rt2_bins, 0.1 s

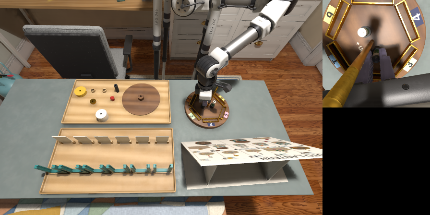R 540 193 870, -1 21 -98, 100 3 0, 13. Base. Camera 995 74 1509, -50 -10 -86, -24 97 2

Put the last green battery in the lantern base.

0 128 128 127 128 128 128 255 128 128 128
